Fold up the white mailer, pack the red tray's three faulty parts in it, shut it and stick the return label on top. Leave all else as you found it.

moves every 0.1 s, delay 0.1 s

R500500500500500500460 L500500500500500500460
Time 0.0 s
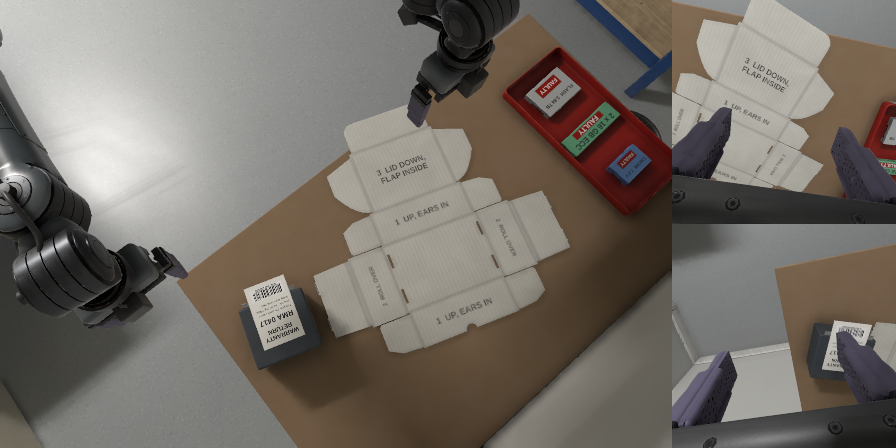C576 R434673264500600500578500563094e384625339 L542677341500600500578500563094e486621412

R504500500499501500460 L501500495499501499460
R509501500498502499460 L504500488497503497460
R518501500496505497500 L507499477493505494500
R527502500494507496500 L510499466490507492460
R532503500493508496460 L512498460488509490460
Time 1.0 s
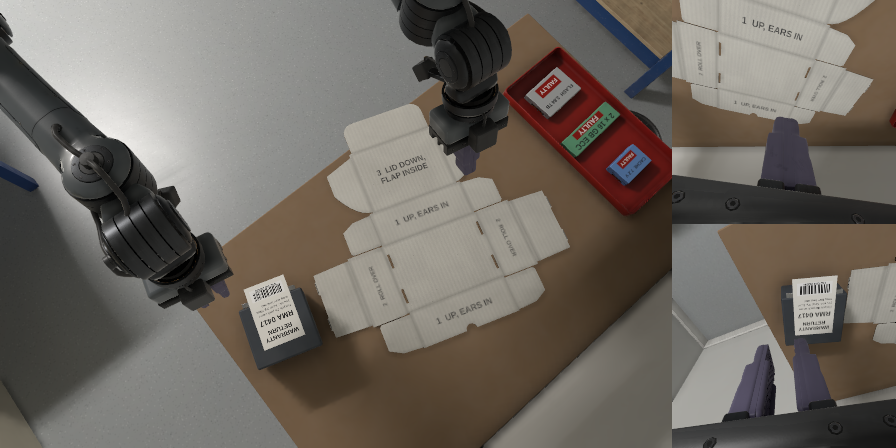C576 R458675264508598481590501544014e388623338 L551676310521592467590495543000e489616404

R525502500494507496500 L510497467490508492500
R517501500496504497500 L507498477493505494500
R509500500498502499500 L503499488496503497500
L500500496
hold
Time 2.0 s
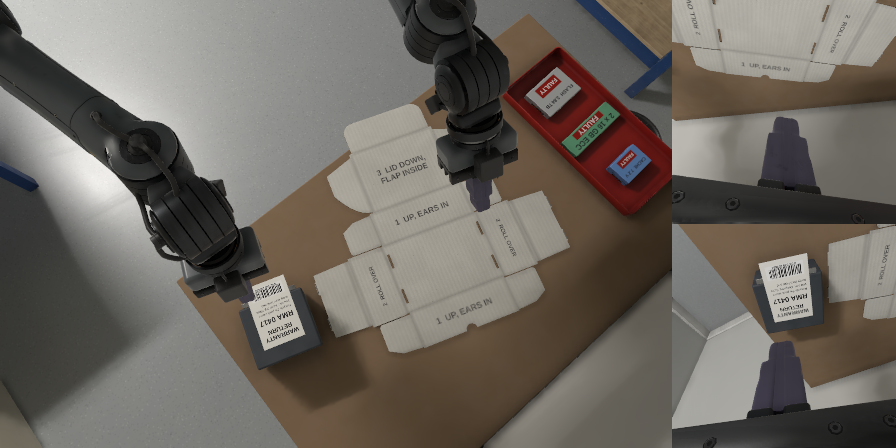C576 R469675265510596473594501535000e393621336 L555675297526584453593490535000e493612399

B503544499
B504552499
B504556499
B504555500
B502549500
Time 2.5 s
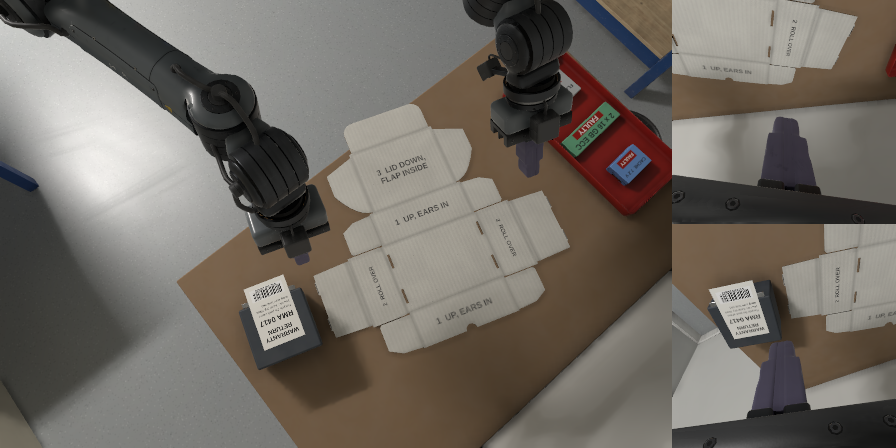C576 R490676280510596473594500535000e412621350 L577675313527584453593490534000e513612412

B500539499
B500526499
B500511500
R499500498
hold
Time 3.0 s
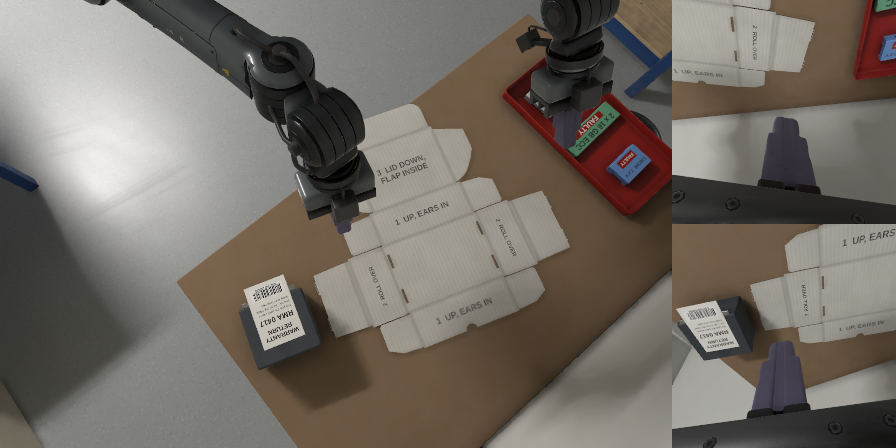C576 R503676289510596473594500535000e427621361 L590674322526584453593490534000e528612423

hold
hold
hold
hold
R500501500 L500501500
R500505500e500505500 L500505500e500505500
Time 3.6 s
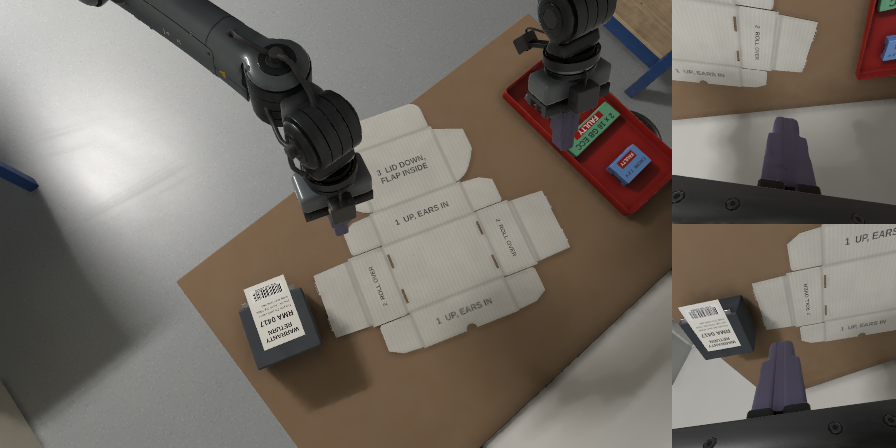C576 R502676289510596473594500535000e427621361 L589675322526584453593490534000e527612423

R500510500e500510500 L500510500e500511500
R500515500e500516500 L500515500e500516500
R500519500e500519500 L500519500e500519500
R500524500e500521501 L500524500e500520500
R500525500e500521501 L500525500e500520499
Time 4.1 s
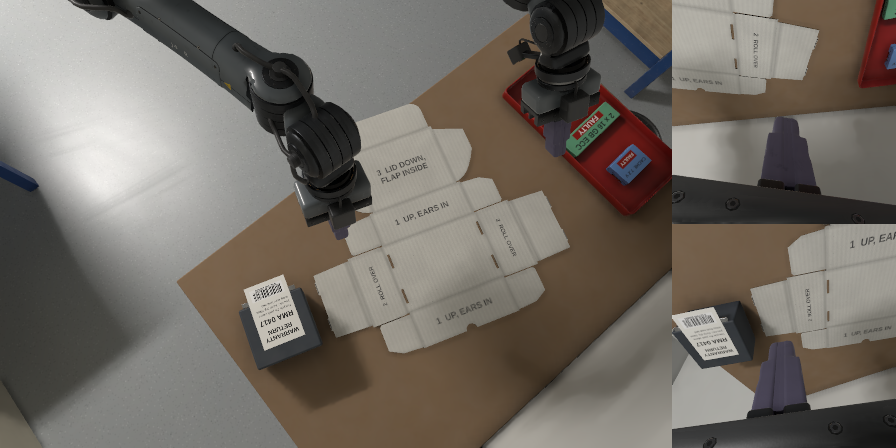C576 R502684289510596473594500535000e427627361 L589683322526584453593490534000e527618423

R500524500e500521500 L500523500e500520499
R500521500e500520500 L500521500e500520500
R500520500e500520500 L500520500e500520500
R500519500e500520500 L500519500e500520500
R500519500e500520500 L500519500e500520500
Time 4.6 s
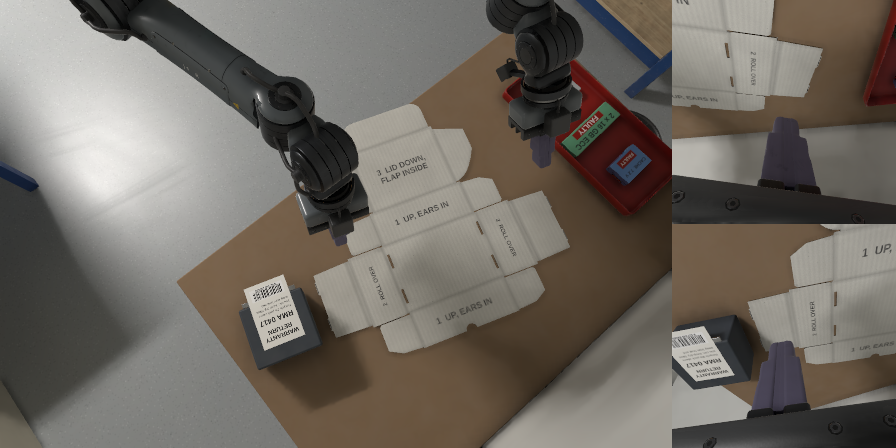C576 R502696289510596473594500535000e427639361 L589695322526584453593490534000e527629423

R500519500e500520500 L500519500e500520500
R500520500e500520500 L500520500e500520500
R500519501e500520500 L500519500e500520500
R500519500e500520500 L500519500e500520500
R500520500e500520500 L500520500e500520500
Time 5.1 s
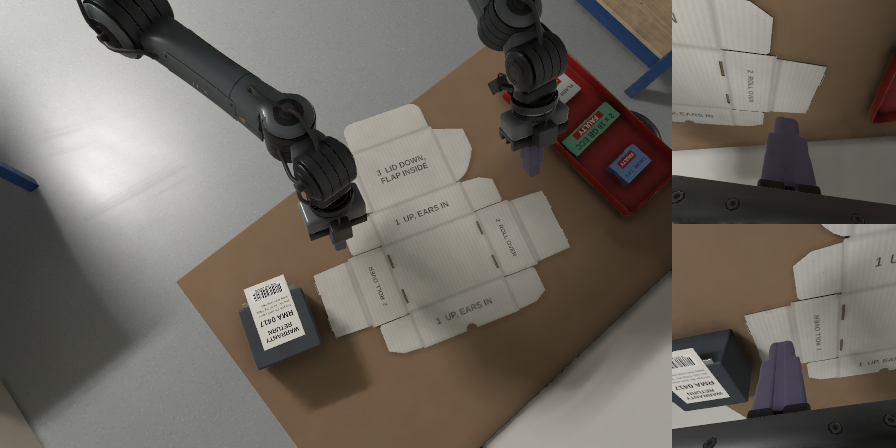C576 R502707289510596473594500535000e427650361 L589706322526584453593490534000e527640423

R500520500e500520500 L500520500e500520500
R500520500e500520500 L500520500e501520500
R500520500e500520500 L500520500e501520500
R500519500e500520500 L500519500e500520500
R500520500e500520500 L500520500e500520500
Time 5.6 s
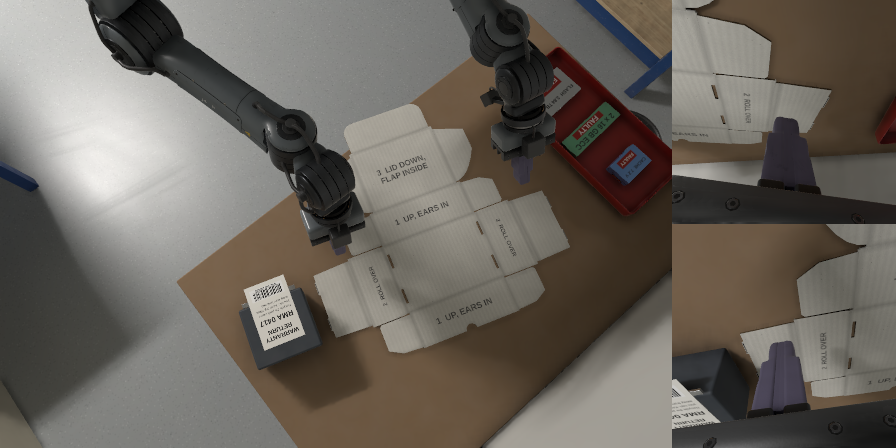C576 R502718289510596473594500535000e427661361 L589717322526584453593490534000e527651423

R500519500e500520500 L500519500e500520500
R500515500e499520499 L500515500e499521501
R500509500e499516499 L500509500e499517501
R500504500e500508500 L500505500e500508500
hold
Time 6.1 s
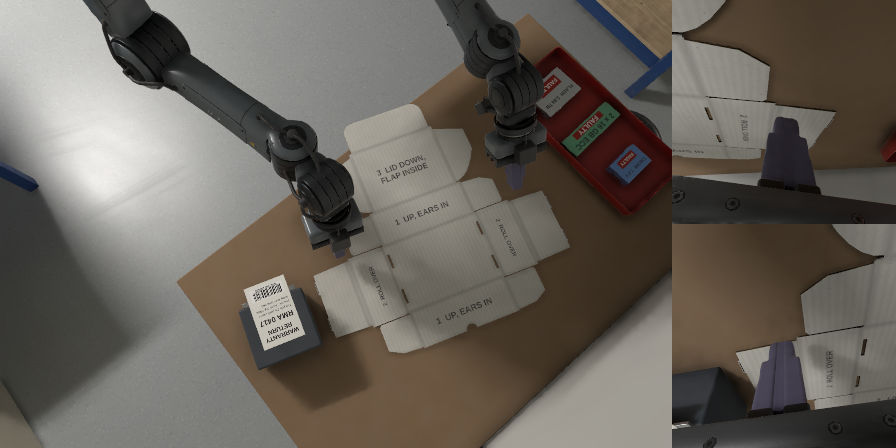C576 R502726289510596473594500535000e427671361 L589725322526584453593490534000e527662423

hold
hold
hold
R501507500 L500507500
R502514500 L500513500
R503519501 L499517500
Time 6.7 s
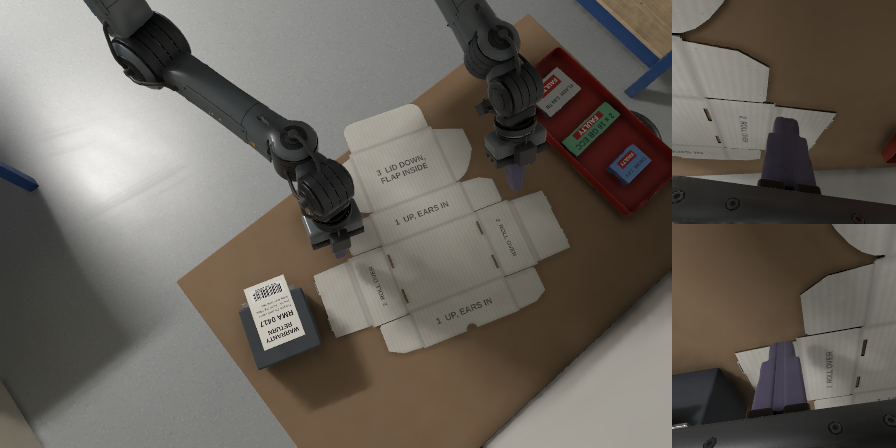C576 R502727289510596473594500535000e427671361 L589726322526584453593490534000e527662423

R504519501 L499518500
R503514501 L498515500
R503508501 L497509499
R506504502 L494504497
R509502504 L492501497
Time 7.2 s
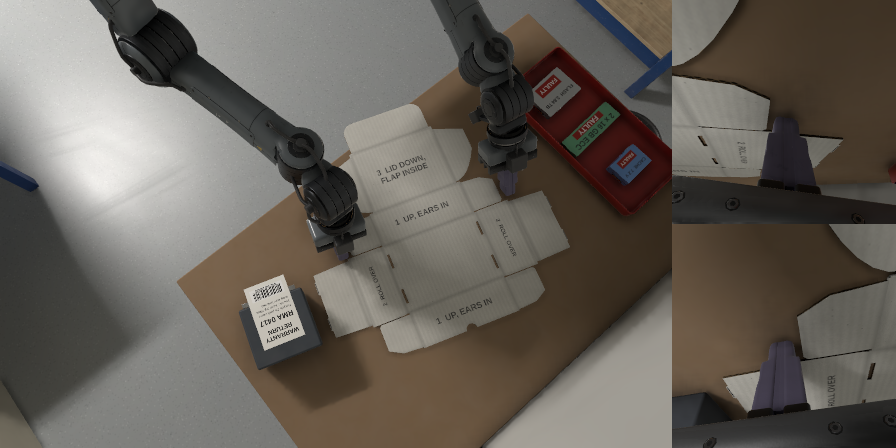C576 R504735289510596473594500535000e430671361 L588734321526584453593490534000e528660421

R508501507500501499500 L494499498500501499500
R504499512501502499500 L499498501501502498500
R501499525504506500500 L501498505502506497500
R500499536506510501500 L502498506503510495500
R500499543505511501500 L502499506504512494500
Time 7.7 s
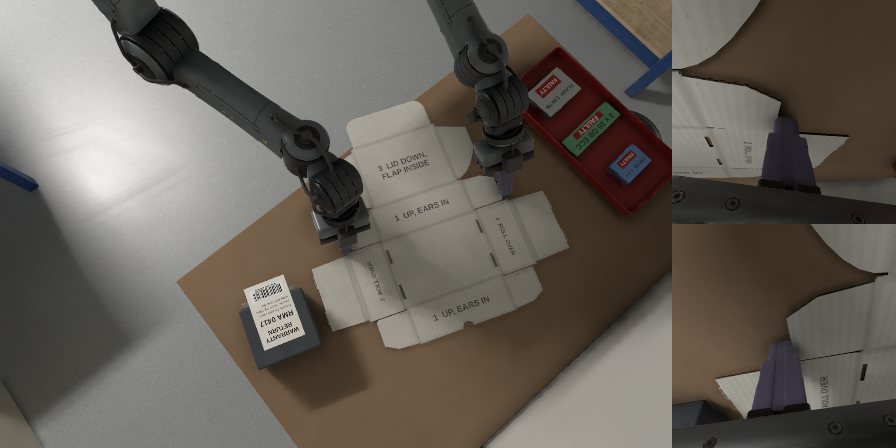C576 R505735295508596474595500530000e430671363 L587733322528584453594486531000e528662422

R499499544504512500500 L501499504504513494500
R499499543503513499500 L499500502504513495500
R499500542501514499500 L497501501504513495500
R498500542500514500500 L494501500504513494500
R497499542501514499500 L491501499504513494500
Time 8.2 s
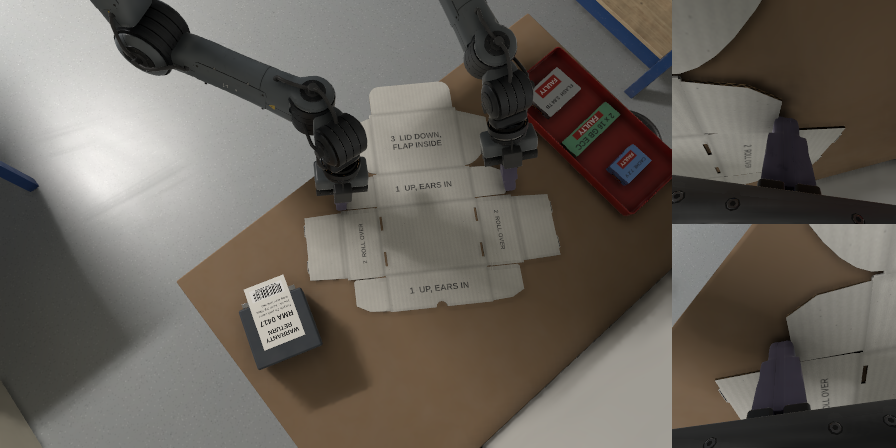C576 R503735317501598479600501507000e425675369 L589733324528584453596473508000e531662426

R497499542501514499500 L489501498504513495500
R497498539500512499500 L489499499504512496500
R495493523 L496495501503507498500
R493489506500500499500 L502491503501501500500
R496488491499494500500 L501488509500494502500
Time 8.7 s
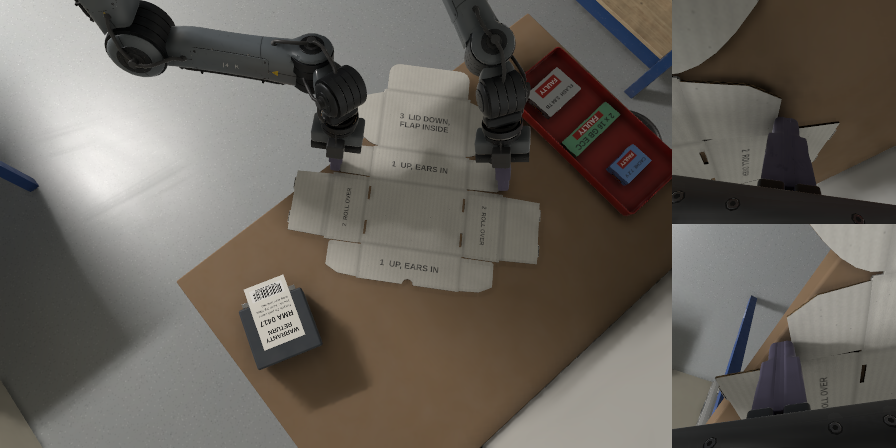C576 R500734336497598479599500486000e419676369 L586732324527584454592463486000e533662428

R503489483497489501500 L494489519500488504500
R507493479496485501500 L489495526499485505500
R508497477496484501500 L486499528499484505500
R509499475495483501500 L485500528500483505500
R510499475495483501500 L486500528500483505500
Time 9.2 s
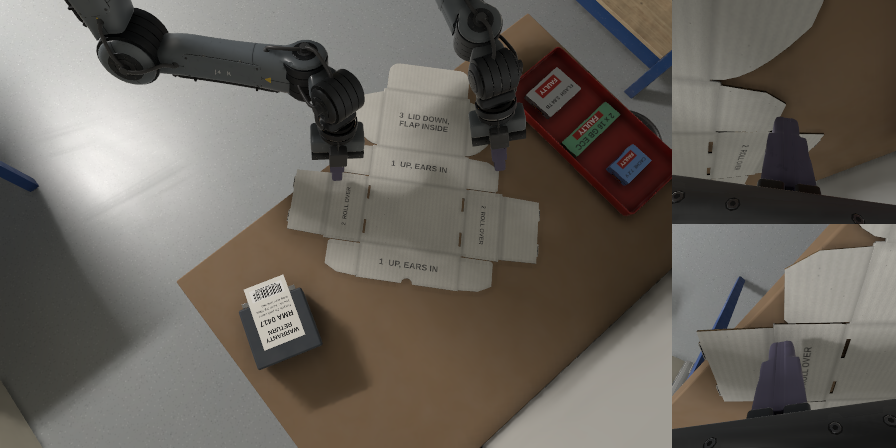C576 R502729327501596473600501507000e418675365 L582728334530586459595470507000e527670438

R511499475495483501500 L486501528500483506500
R511498475495483501500 L485501529500483506500
R510498475495483501500 L485500528500483505500
R510498475495483501500 L485501528500483505500
R510499475495483501500 L485501528499483505500
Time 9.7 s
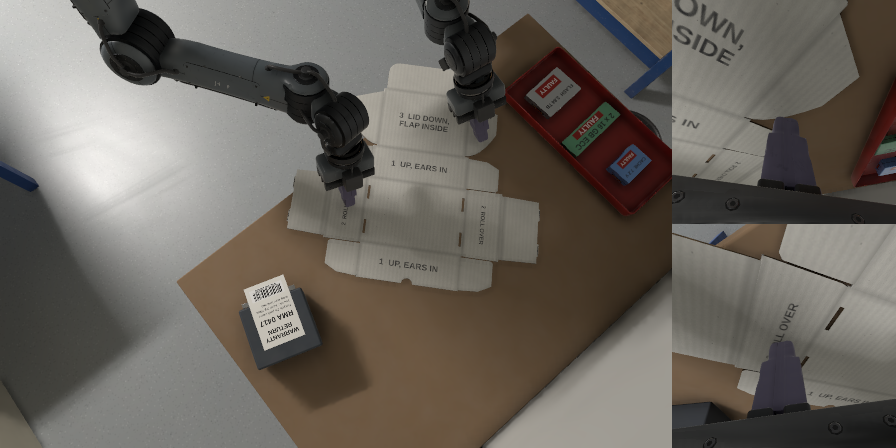C576 R508728313508594466592506539000e420675364 L574728350533589469590480538000e519676450

R510499476495483500500 L485501528500483505500
R510499476495484500500 L485500528500483505500
R511498476495484501500 L484500528500484505500
R511498476495483501500 L485501529500484505500
R510499476495483501500 L485501528500483505500
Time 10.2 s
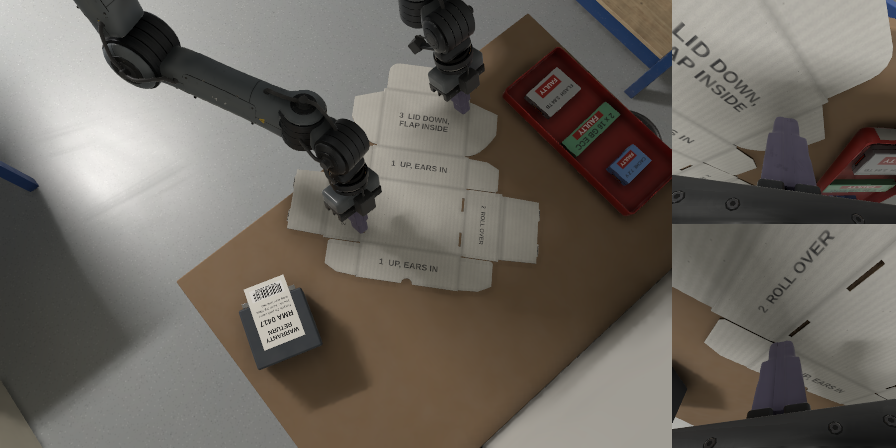C576 R513728300518590461575512565000e423673362 L566728366533592479575488565000e515679461

R510499476495483501500 L484501528500483505500
R510498475495483501500 L484500528500483505500
R510498476495483501500 L485500528500483505500
R510499476495483501500 L485500528500483505500
R510499476495483501500 L484501528500483506500
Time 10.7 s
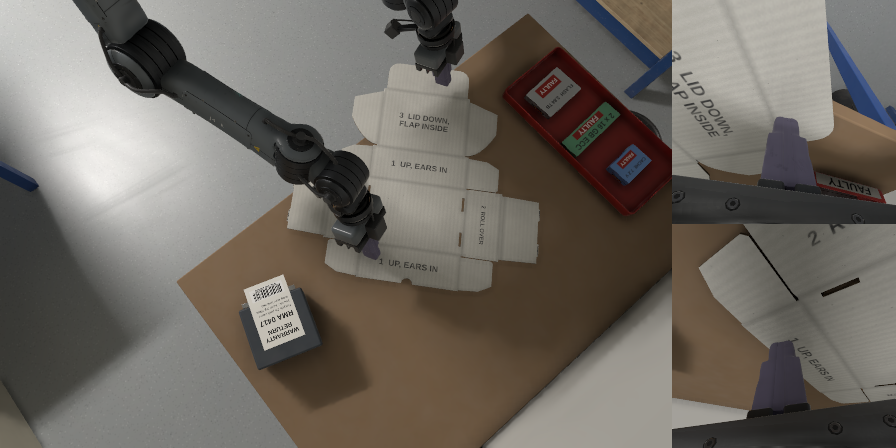C576 R519727286529587461550521584000e426669355 L557728381529595488551495586000e516679472

R510498477496483501500 L484500528500484506500
R510498477496484501500 L484500527500484505500
R509499479496485501500 L486500525500485504500
R506499485497489500500 L490500518500489503500
R504499491498493500500 L493501511500493502500
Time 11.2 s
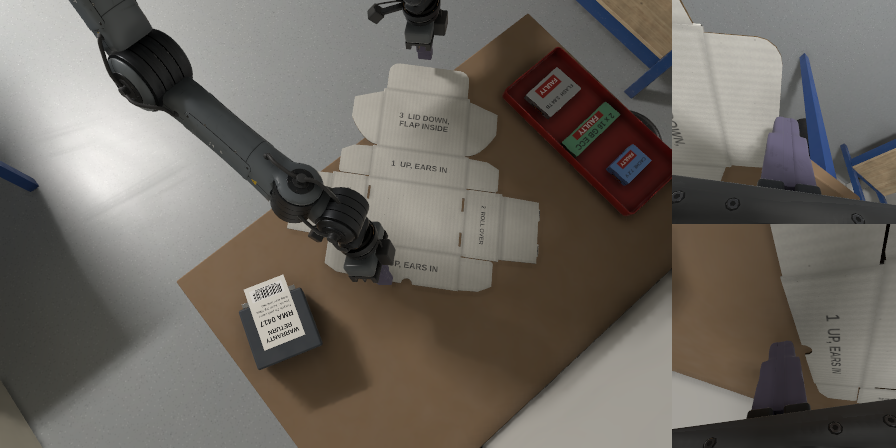C576 R525727274539585464521529593000e432662345 L548728396522597495523499597000e517677483

R502500496 L496501506500496502500
hold
R500500500
hold
R500501500
R501506500 L500506499
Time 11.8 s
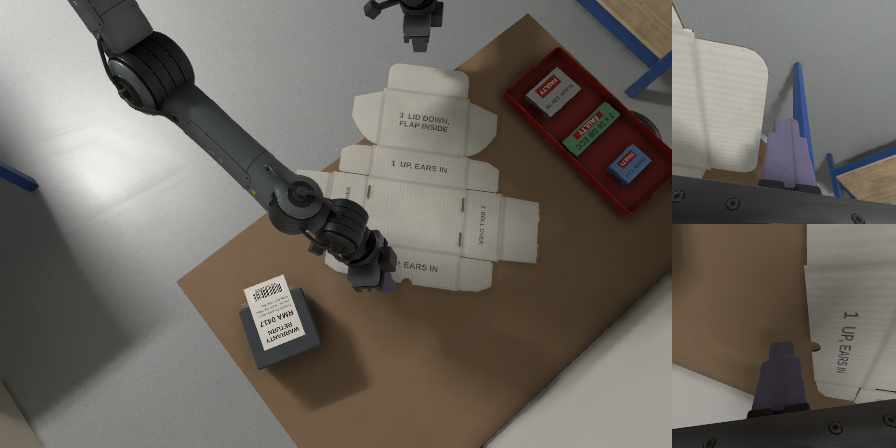C576 R526726271541584465515531594000e433659343 L546728400520598497516500599000e516677485

R502512501499499500500 L499513498500500499500
R501515501 L497516498
R501515501 L497515498
R501511502 L499513498
R501507504 L500509497500499500500
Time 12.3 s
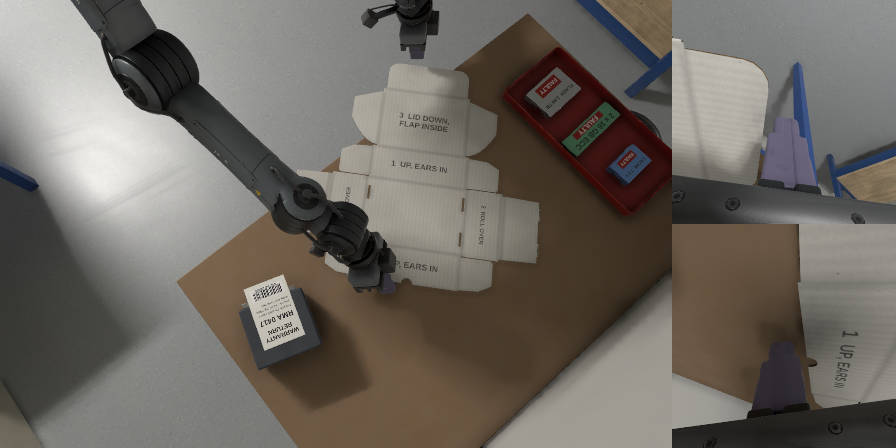C576 R526732272542584465515532594000e436658343 L546734399521598497516500599000e511678483

R501504507 L499504494
R500501509 L500500491500500500500
R496500509501501500500 L503496493500502500500
R490498506503504500500 L506493497500505500500
R479498507506509500500 L513493492499509500500
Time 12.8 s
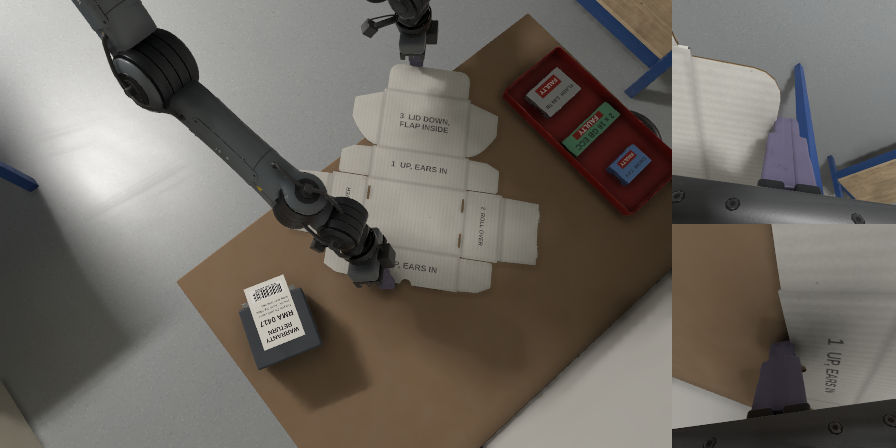C576 R526734274541584464516532593000e434660345 L546736396521598497516499599000e511679480

R468498508508513500500 L520495488499513500500
R465500509510514501500 L522498486499515500500
R469501510511515502500 L523499484499515500500
R473502510511515502500 L525498481499515500500
R474502511511515503500 L526498479499515500500
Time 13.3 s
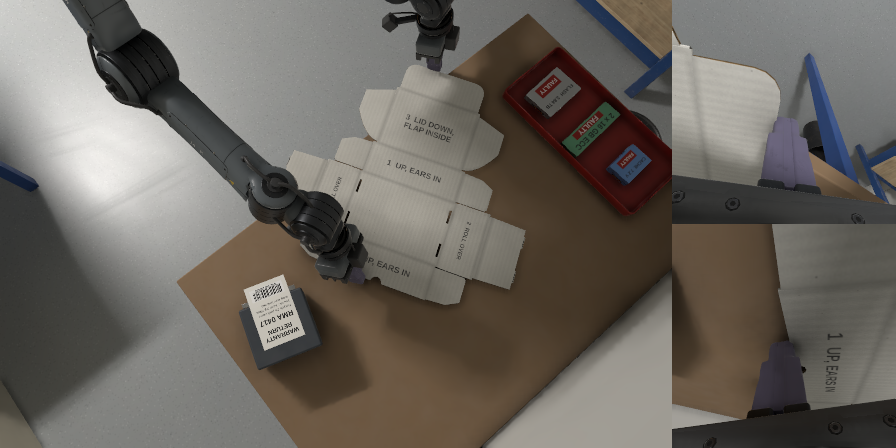C576 R510733277532589468537520591000e424668351 L557735391520598493537499593000e506680474

R475502513511515503500 L526499477499515500500
R477501514510515503500 L526499475499515500500
R478501516510516502500 L526499472499516500500
R479501518509516501500 L526499469499517499500
R481502520508517501500 L527499466499517499500
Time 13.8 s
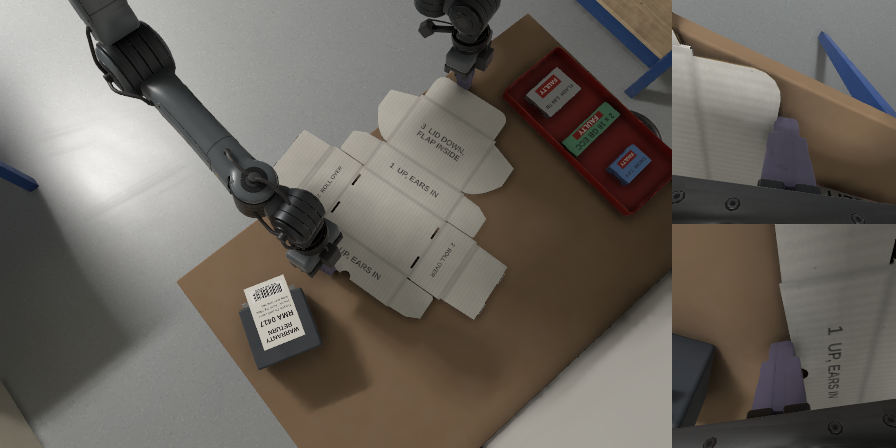C576 R496734282520595477561507579000e421672358 L572734380517598488561499579000e507680457

R483501522506517501500 L527499464499517499500
R485500523505516500500 L526498463498518497500
R487500524505516500500 L523498464497517496500
R490501524503515500500 L519499467496516493500
R494500523502513500500 L517498469494515491500
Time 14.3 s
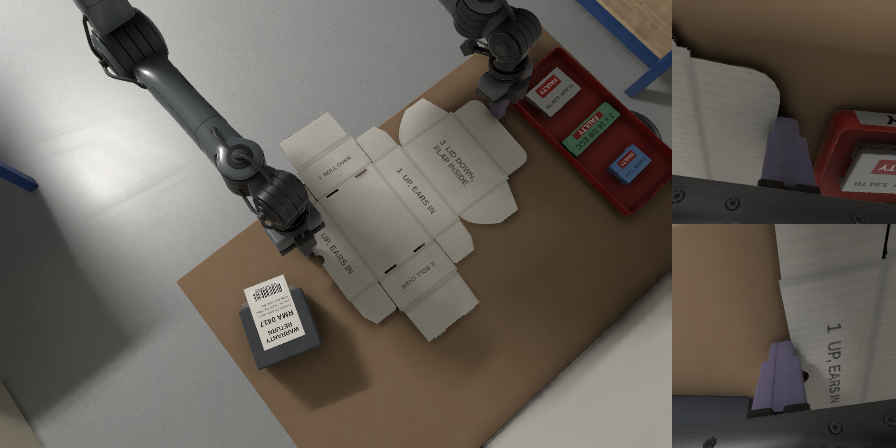C576 R485734293511598481583501556000e415677367 L588734363517597482582496557000e519674440

R496500523501513499500 L514498470493515490500
R498499524501513499500 L514498471493515490500
R499499526501513499500 L513499472494515490500
R502499527500513499500 L513499473495515490500
R504499531500513499500 L512499475496515490500
